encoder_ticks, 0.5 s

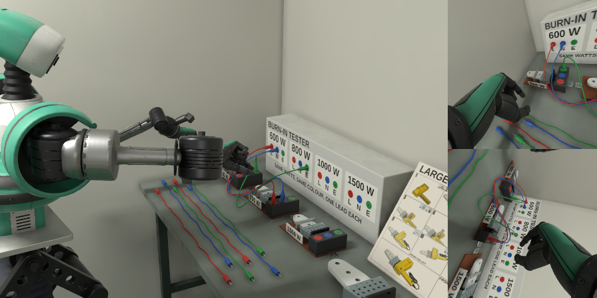R joints 90 35 -104 99 10 -56 26, 638 -94 982, 71 -48 -51, 58 81 4, 10, tips 15 29 125, 15 65 126, 7 43 74, -10 40 66, -21 39 59. L joints 38 23 -25 90 6 -74 61, 646 222 935, 27 -18 -95, -83 -55 -14, 11, tips 15 -28 124, 15 -65 125, 6 -44 74, -10 -41 66, -21 -39 60. Torso joints 294. Base. Camera -246 -1193 1559, 55 76 -34, 81 -59 -2
3068,2442,861,3170,2164,1416,2345,10,15,29,125,15,65,126,7,43,74,-10,40,66,-21,39,59,2480,2315,1767,3075,2113,1211,2747,11,15,-28,124,15,-65,125,6,-44,74,-10,-41,66,-21,-39,60,294,0,0,2048

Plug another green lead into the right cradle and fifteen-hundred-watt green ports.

3007,2461,885,3211,2145,1200,2451,10,14,29,125,15,65,125,6,43,74,-10,40,65,-22,39,59,2539,2369,1689,3019,2107,1216,2560,11,15,-28,124,15,-66,125,6,-44,74,-10,-41,66,-21,-39,60,294,0,0,2048
